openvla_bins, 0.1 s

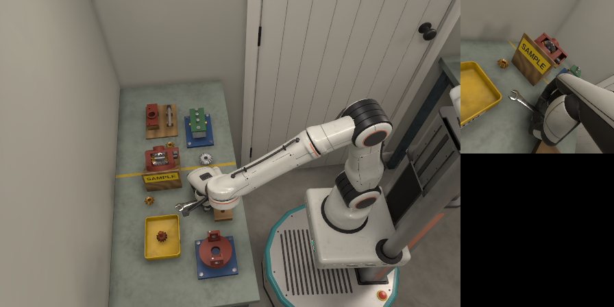R -102 162 1302, -2 57 82, -45 -74 51, 0, tips 25 51 155, 26 81 156, 9 64 90, -14 61 80, -31 60 72. Base. Camera 1147, 0 -59 -81

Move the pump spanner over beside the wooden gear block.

128 128 128 128 128 128 15 128 124 129 128 132 128 128 128 130 128 127 130 128 127 129 128 128 128
